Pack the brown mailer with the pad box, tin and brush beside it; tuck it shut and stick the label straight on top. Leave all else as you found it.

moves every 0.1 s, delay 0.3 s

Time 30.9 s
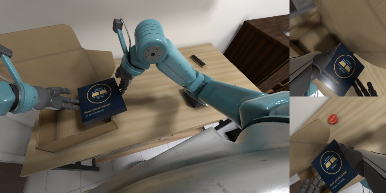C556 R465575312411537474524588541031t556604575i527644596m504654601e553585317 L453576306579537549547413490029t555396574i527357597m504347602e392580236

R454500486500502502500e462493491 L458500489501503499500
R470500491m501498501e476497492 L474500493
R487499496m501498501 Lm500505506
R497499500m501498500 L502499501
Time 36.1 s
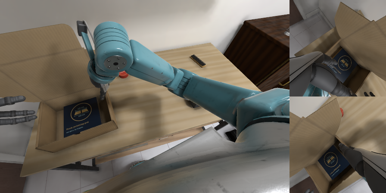C556 R450573305410539478528587541028t556604575i526643596m504649607e537579318 L416573291580539546549414489096t525504625i521392623m504391625e380570204

Rt523462524i497482518m500490508
Rt509432541i496472523m500470517
Rt471411544i496472519m500463518
Rt441416528i498479511m500468510
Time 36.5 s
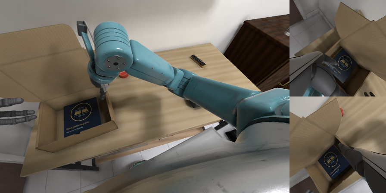C556 R450573305410539478528587541030t559602576i526642598m504650606e537579318 L416573291580539546549414489096t516512623i521394624m504394625e380570204

Rt451448511i499489505
Rt469472498
hold
Rt493495498
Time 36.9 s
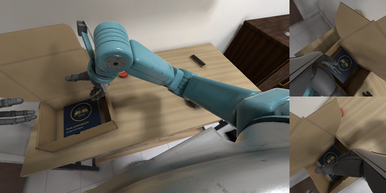C556 R450573305410539478528587541083t548515625i522611622m505614625e537579318 L416573291580539546549414489096t516512623i521394624m504394625e380570204

B500499500
B499493498
B498483494
B498471490
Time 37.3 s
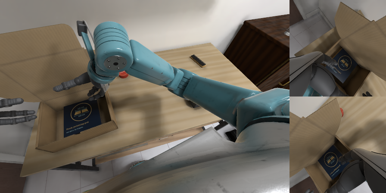C556 R450573305410539478528587541096t517488623i521606624m505607625e537579318 L416573291580539546549414489096t516512623i521394624m504394625e380570204

B497460486
B496450483
B495444481
B494439480
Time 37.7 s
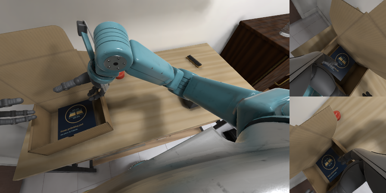C556 R450573305410539479528587541096t515488623i521606624m505607625e538579318 L417573291580539546549413489096t516512623i521394624m504394625e380570204

B494437479
B494437479
B495439480
B495443481
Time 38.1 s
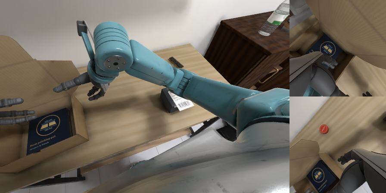C556 R450573305410539479528587541096t515488623i521606624m505607625e537579318 L417573291580539546549413489096t516512623i521394624m504394625e380570204

B495450483
B496458485
B497467489
B498478493
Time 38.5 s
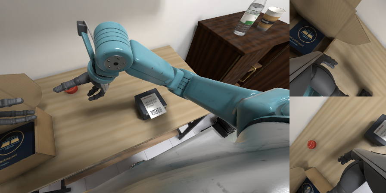C556 R450573305410539478527587541096t515488623i521606624m505607625e537579318 L416573291580539546549414489096t516512623i521394624m504394625e380570204

B500490496
L498501499500500499500
L498501500
hold
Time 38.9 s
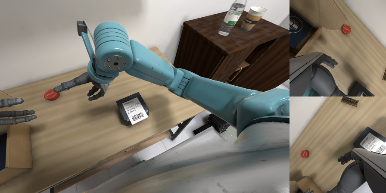C556 R450573305410538478527587541096t515488623i521606624m505607625e537579318 L416573291580539546549414489096t516512623i521394624m504394625e379570204

hold
hold
hold
hold
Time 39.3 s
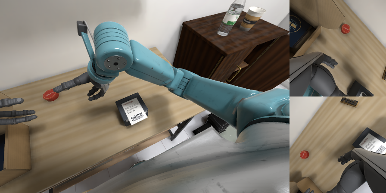C556 R450573305410539478528587541096t515488623i521606624m505607625e537579318 L417573291580539546548413489096t516512623i521394624m504394625e380570204

hold
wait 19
R508509519503500495500t500508502i500498501m500497500e514493509 L497511517498503509500t499496501i500504501m500504500
R517519538505500491500t500513502i500493501m500491500e527485517 L493522533495506518500
R521523547506500489500t500516501i500489501m500488500e529485517 L491526542494507523500m500504500
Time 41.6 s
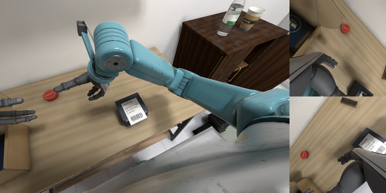C556 R450573305410539478528587541096t515488623i521606624m505607625e537579318 L417573291580539546548413489096t516512623i521394624m504394625e380570204

R521522546507500488500t500512500i500487500m500488500e523488512 L490526541493507523500
R520521544507501487500t500510500i500489500m499488500 L487525539494508523500
R521522545507501487500t500505500i500490500m499489500 L485526538494508523500
R521522546508501487500t500504500i500495500m500495500 L482526537493508523500
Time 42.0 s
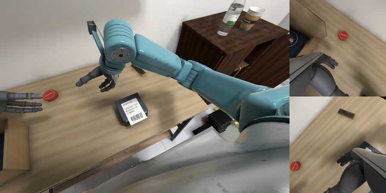C556 R457581320416551482538579547080t515502625i521596626m505597625e546575323 L413583304571561536568427489096t515508624i521398625m504398625e381570218

R521522545508501486500t500501500i500501500m500499500 L478525536493508523500
R520521544508501485500t500507500i500497500m500499500 L474525533494508522500
R521522544508502485500t500501500i500498500m500498500 L472525531494508521500
R521522544508502485500t500506500i500495500m500497500 L469525528495508519500
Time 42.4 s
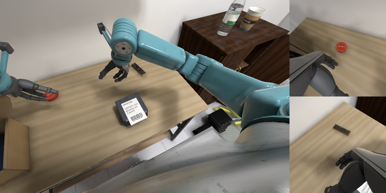C556 R466591340428568489553565555062t515509625i521586625m504587625e553571326 L406594319551584521586451486095t515508624i521398625m504398625e385568237

R520523544508502484500t500497500i500499500e497489504 L467525526495508518500
R519522544509502484500i500501500m500499500 L465525523496507517500
R520522544509502484500i500501500 L463525522497506516500
R520523543509501484500i500501500 L462526520497506515500
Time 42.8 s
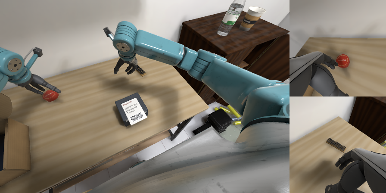C556 R475600357442582497565548559058t515512625i521584625m504585625e554567328 L395604331529595509594473479095t515508624i521398625m504398625e391565249

R519524543509501484500 L465524517497505513500
R518524544509501484500 L478516510499503508500
R517522541509501484500
R511513525506501490500 L498502500
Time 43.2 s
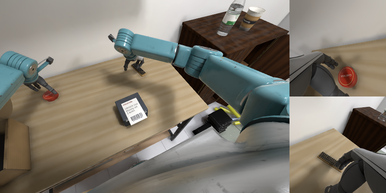C556 R486612378467594510576520562060t515510625i521584625m504584625e550564329 L377616341505600500595496470095t515508624i521398625m504398625e398564258

R503505508
hold
R499501499501500500500
hold
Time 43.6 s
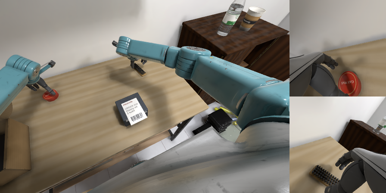C556 R493619393484597519579500562060t515509625i521584625m504584625e541563328 L373619342500600500595500468095t515508624i521398625m504398625e401564261

hold
hold
hold
hold
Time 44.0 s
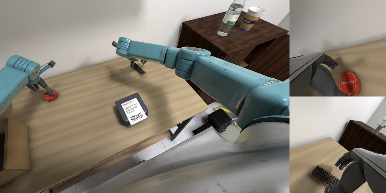C556 R492619392484597520579500562060t515509625i521584625m504584625e541564327 L373619342500600500595500468095t515508624i521398625m504398625e401564261

R499500500
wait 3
R501511500t500504500i500495500m500495500 L500510500t500492500i500506500m500505500
R501521501500501501500 L500521500
R501523501t500504500i500495500m500495500 L501523500499500500500t500493500i500506500m500505500
R501517501500501500500t500504500i500495500m500495500 L501518500t500493500i500506500m500505500
